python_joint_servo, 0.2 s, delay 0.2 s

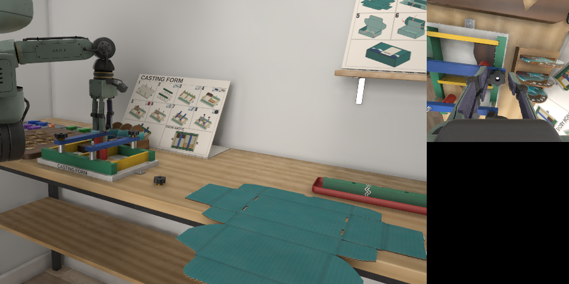R joints -71 113 75 105 -116 -97 -135, 661 103 957, 0 0 -100, 99 12 0, 41. Torso joints 578. Base. Camera -207 -740 1173, 87 44 -22, 46 -89 6
arm.servo_j([-1.245, 1.970, 1.318, 1.840, -2.027, -1.690, -2.363])
arm.gripper.move(0.041)
torso.move(0.578)
base.move(0.000, 0.000, 0.000)

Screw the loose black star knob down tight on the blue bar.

arm.gripper.move(0.001)
